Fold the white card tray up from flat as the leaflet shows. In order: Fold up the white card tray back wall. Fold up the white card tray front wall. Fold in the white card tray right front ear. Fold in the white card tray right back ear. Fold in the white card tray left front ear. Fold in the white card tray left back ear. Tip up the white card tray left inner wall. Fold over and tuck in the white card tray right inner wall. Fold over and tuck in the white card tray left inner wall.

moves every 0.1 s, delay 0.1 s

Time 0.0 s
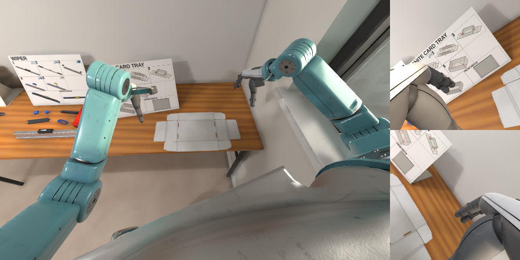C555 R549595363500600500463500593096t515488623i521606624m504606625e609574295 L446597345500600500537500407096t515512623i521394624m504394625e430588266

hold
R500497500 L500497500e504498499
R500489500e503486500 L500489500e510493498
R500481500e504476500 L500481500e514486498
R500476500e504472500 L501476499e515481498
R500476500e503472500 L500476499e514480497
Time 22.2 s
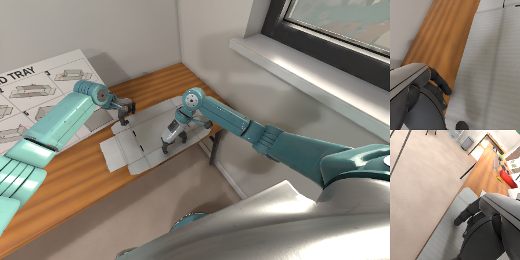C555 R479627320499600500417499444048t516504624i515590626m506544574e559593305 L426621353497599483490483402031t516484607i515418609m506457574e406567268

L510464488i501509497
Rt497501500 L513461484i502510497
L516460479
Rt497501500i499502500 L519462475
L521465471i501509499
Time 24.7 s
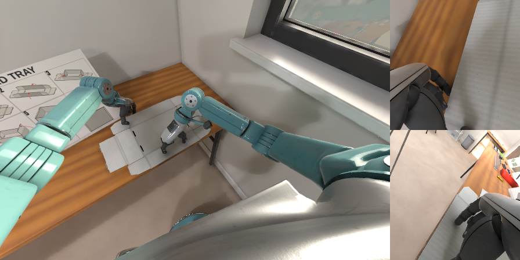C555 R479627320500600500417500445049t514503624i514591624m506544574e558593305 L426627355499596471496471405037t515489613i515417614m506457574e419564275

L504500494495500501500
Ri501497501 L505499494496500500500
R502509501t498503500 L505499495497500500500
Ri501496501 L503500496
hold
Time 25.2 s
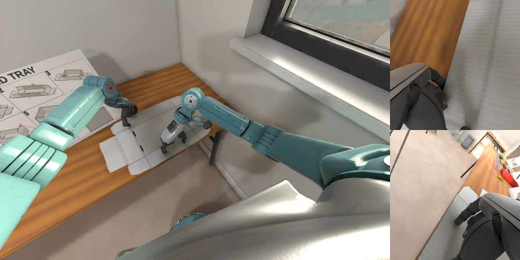C555 R479627320500600500417500445049t515503624i515591625m506544574e558593305 L428627352498593464496464407037t515489613i515417614m506457574e419564276

hold
hold
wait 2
Ri501495501 L500502502
hold
Rt498504501
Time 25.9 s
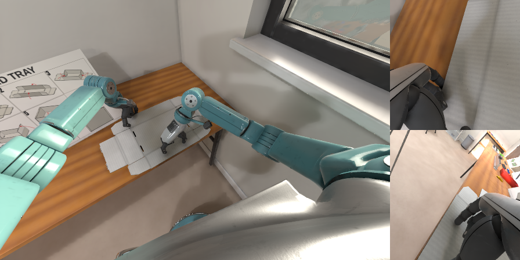C555 R479627320499600500417500445049t515503624i515590625m506544574e558593305 L428627352498593464496464407037t515489613i515417614m506457574e419564276

Lm500499500
Ri501495500
Lm501500500
R502500501t498502501i501497501 Lm500501500
R502483502500501500500i501498502 L500501500501500500500
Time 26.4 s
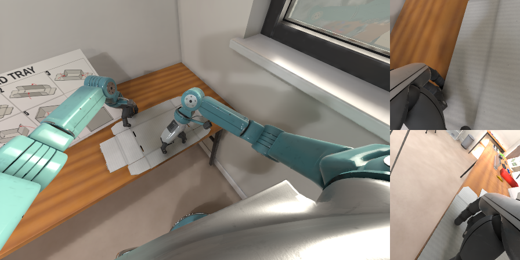C555 R479627320500600500417500445048t515503624i515590625m506544574e558593305 L428627352498593464496464407037t515489613i515417614m507456574e419564276

R498471510500502500500t499500500 L500501500502500500500
R492471522500502500500t501497499i500501500 L500501498503500500500
R488480533t502498499i499502499
R487489540499502500500t502504500i500497500m500500499 L500502499502500499500
R487501538500502500500t501501499i499501499m499500500 L501501499
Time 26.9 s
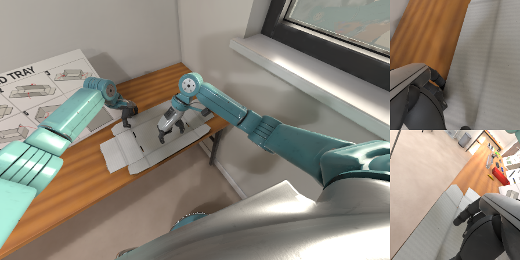C555 R476616330500600500415500447048t514503624i515590626m506544574e551585312 L428627351498595468496467406037t515489613i515417614m506457574e416566273

R489514532501502500500t501505500i500497500m500500499 L501501499501500500500
R493522521501502500500t500498500i499502499m500500501
R497523510501503500500i500501499
R499521502i500502499
R500516500500501500500
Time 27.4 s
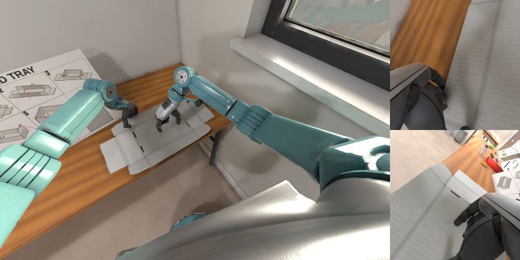C555 R472623342501600500413500450046t515505624i515589625m506544574e545582314 L428627351498595469496469405037t515489613i515417614m506457574e415567272

R500513500
R501514500
R501515500 L500500500
R502514500 Li501501500
hold
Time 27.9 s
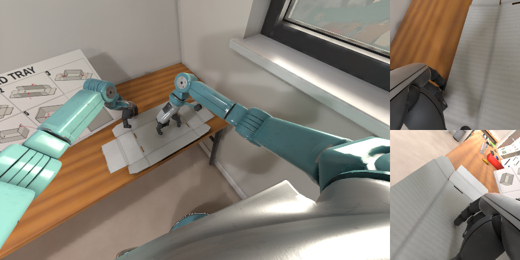C555 R471627343500600500413500451048t515503624i516588624m506544575e544583313 L428628351498595469496469405037t515489613i515416614m506457574e415567273

Rt500502500i499502501 Li501502500
hold
Ri499503500 L500500501
L499495499500499500500i500503500
Rt499502500 L499490497500498500500e488496496
Ri499503500 L501483494e485496494
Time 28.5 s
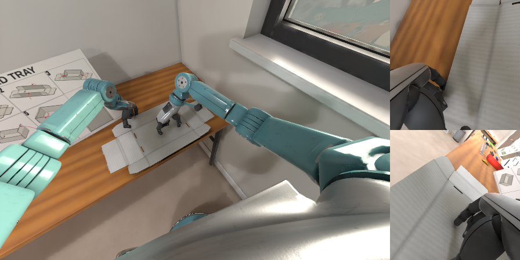C555 R471627343499600500413499451048t516503624i516589625m506544575e544583313 L428627351498595468496468405038t515489613i515415614m506457574e415567273

L504480492e484497492
Rt499502500 L507481489i500505499e485499491
Ri498503500 L509484487
L511487484i501507499
L512491483
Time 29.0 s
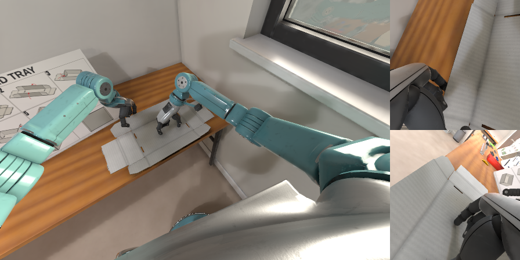C555 R471627343499600500413499451048t515503624i516589625m506544575e544583313 L431618345498595469498469405038t515489613i514414615m506457574e407566268

L512496482500500499500i501508499
L512500483
Ri498504500 L511503484i502508498
L510506486i502508498
L509509487i502508499
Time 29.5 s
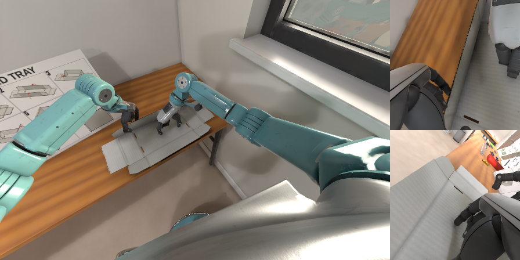C555 R471627343499600499413499451048t515503624i515589625m506544575e544583313 L437616337499595470498470405038t515489613i514416614m506457574e403569265

L508510489
Ri498504499 L506511491
L505511492
L503509495
hold
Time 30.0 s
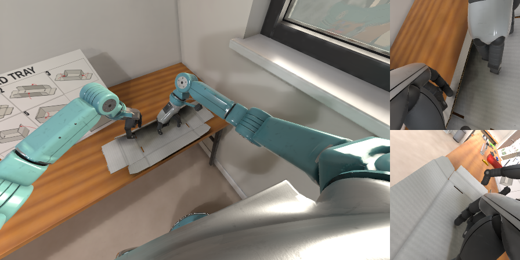C555 R471627343500600500413500451048t515504624i515590625m506544575e544583313 L440619332499596471498471404036t515489613i515418613m506457574e402572262

Rt500502501 L502502497i502505501
Ri499503500 L501496498i502504501
L499486502i502505501
L497478506499502500500t500502504i502502505
L498474507501505499500t501506509i502495512
